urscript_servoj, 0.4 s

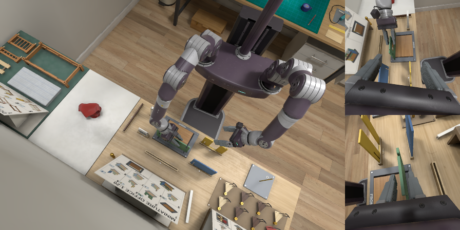R joints 14 57 38 65 -115 -50 -154, 482 -132 132, 8 69 -72, 99 -11 0, 29. L joints 3 34 11 115 68 49 6, 413 54 313, 0 -70 -72, -94 25 -24, 94. Torso joints 875. Base. Camera 830 -140 1329, -38 -7 -92, -39 91 9
servoj([0.2358, 0.9988, 0.6613, 1.1309, -2.0139, -0.8683, -2.6814]) # right
rq_move(175) # right
servoj([0.0606, 0.5975, 0.1933, 2.0071, 1.1926, 0.8477, 0.1047]) # left
rq_move(0) # left
set_torso([0.875])
set_base([0.000, 0.000, 0.0000])

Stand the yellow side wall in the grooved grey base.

servoj([0.2490, 0.9408, 0.6631, 1.1728, -2.0361, -0.8788, -2.6663]) # right
rq_move(159) # right
servoj([0.1078, 0.6544, 0.2074, 1.9766, 1.1619, 0.8363, 0.1096]) # left
rq_move(70) # left
